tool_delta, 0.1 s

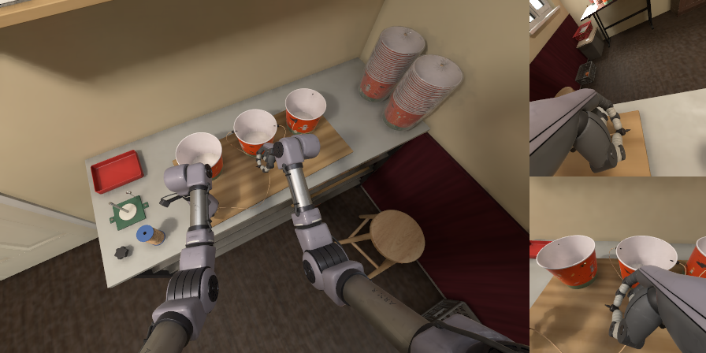R -16 710 366, -45 82 -35, -28 25 93, 0, tips 15 35 109, 22 54 110, 5 45 63, -12 43 56, -28 40 51. L -234 806 215, -25 96 10, -77 -27 59, 0, tips 14 -36 108, 21 -54 110, 5 -44 63, -12 -42 56, -28 -40 51. Base. Camera 859, 0 91 42, 100 0 0

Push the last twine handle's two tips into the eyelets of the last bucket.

R487499505508494511500t503510496i499487490m500500500r500500500l500500500 L504517492493505466500t505477485i498522482m500500500r500500500l500500500 B500500500
